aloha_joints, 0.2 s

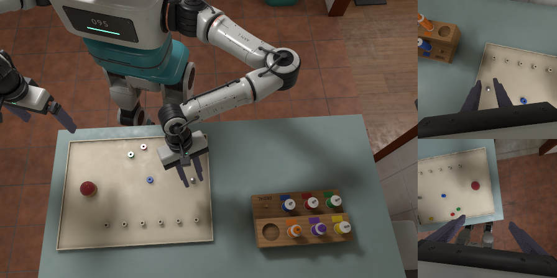R joints 110 22 -85 91 -71 102 -108, 435 -68 243, 0 0 -100, 0 -100 0, 128. L joints 107 65 -105 120 75 -88 -86, 457 343 104, 27 22 -94, 64 -77 0, 35. Torso joints 392. Base. Camera 691 455 1030, -37 -10 -92, -25 97 0
[1.860, 1.136, -1.840, 2.087, 1.317, -1.529, -1.504, 0.27, 1.926, 0.383, -1.476, 1.582, -1.231, 1.788, -1.889, 1.00, 0.392, 0.000, 0.000, 0.000]

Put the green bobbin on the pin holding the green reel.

[1.856, 1.015, -1.855, 2.141, 1.336, -1.530, -1.336, 0.27, 1.928, 0.383, -1.474, 1.579, -1.230, 1.790, -1.890, 1.00, 0.391, 0.000, 0.000, 0.000]
